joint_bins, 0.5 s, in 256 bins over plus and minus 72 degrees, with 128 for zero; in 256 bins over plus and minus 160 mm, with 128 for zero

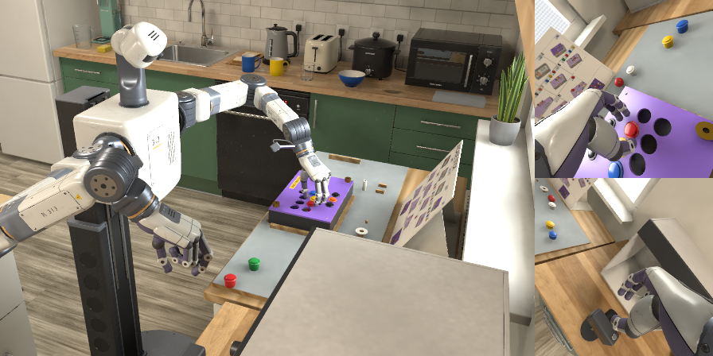R joints 98 96 -67 105 103 -84 -8, 421 -480 317, 0 0 -100, 94 35 0, 35, tips 15 22 124, 23 72 126, 6 72 125, -10 41 66, -21 39 60. L joints 87 71 -95 119 73 -47 20, 508 244 100, 1 -1 -100, -83 55 -1, 38, tips 15 -20 124, 24 -73 125, 6 -74 125, -10 -41 60, -22 -40 55. Torso joints 702. Camera 796 -1181 897, -26 85 -45, 95 30 2

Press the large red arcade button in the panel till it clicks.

128 128 128 128 128 128 128 94 128 128 128 128 128 128 128 128 128 128 128 128 128 128 128 123 126 129 126 118 140 134 103 128 128 128 128 128 128 128 128 128 128 128 132 128 129 132 128
